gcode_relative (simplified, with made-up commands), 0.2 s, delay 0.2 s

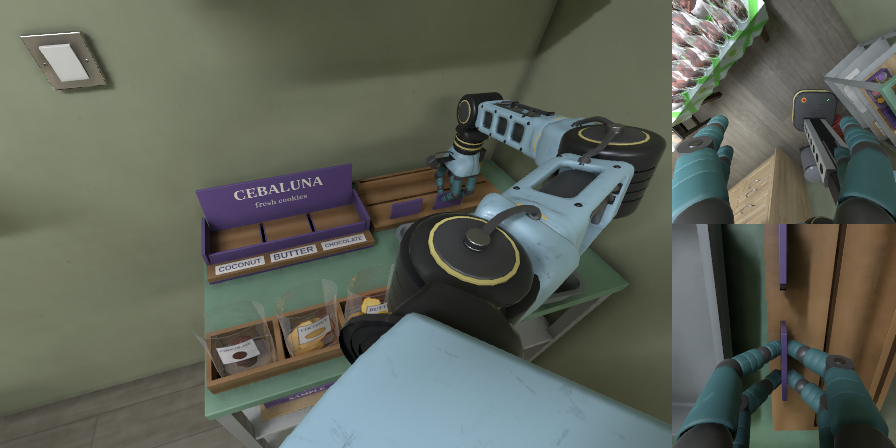R 118 -737 919, 1 0 -100, 71 -71 1, 0, tips 18 -7 130, 19 8 130, -19 8 131, -19 -7 131. L 329 318 1221, 0 0 -100, 0 -100 0, 112, tips 19 66 131, 19 -66 131, -19 -66 131, -19 66 131. Base. Head -62 46. Camera 89 -72 1430, 33 -61 -72, -88 -47 0

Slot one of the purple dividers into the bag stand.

T1 G91 G1 X1.3 Y0.9 Z35.6 A0.0 B0.2 C0.3 S0.0
T2 G91 G1 X0.2 Y-0.3 Z0.0
